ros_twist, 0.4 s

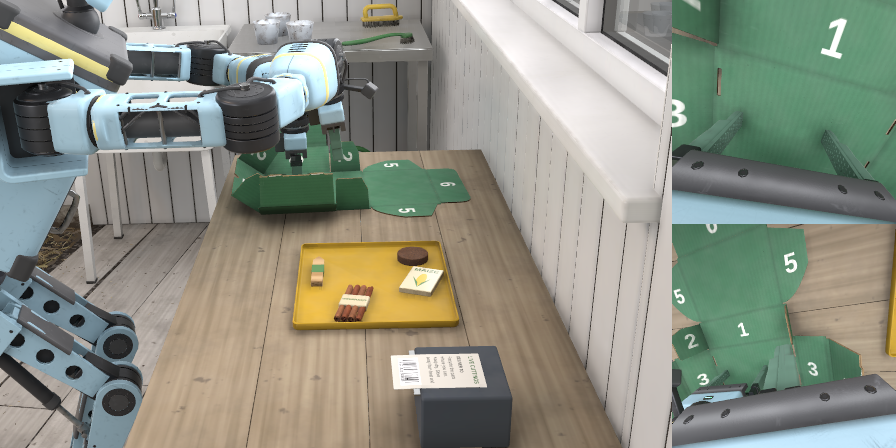R 603 -98 127, 15 11 -98, -18 -97 -14, 0. L 549 64 15, 1 0 -100, -19 -98 0, 109. Base. Camera 204 -1667 669, 22 89 -40, 97 -25 -3

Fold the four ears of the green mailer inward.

right_twist: {linear: {x: 0.164, y: -0.028, z: -0.060}, angular: {x: -0.04, y: -0.13, z: -0.02}}
right_gripper: {position: 0.000}
left_twist: {linear: {x: 0.000, y: 0.000, z: 0.000}, angular: {x: 0.00, y: 0.00, z: 0.00}}
left_gripper: {position: 0.110}
cmd_vel: {linear: {x: 0.000, y: 0.000}, angular: {z: 0.000}}
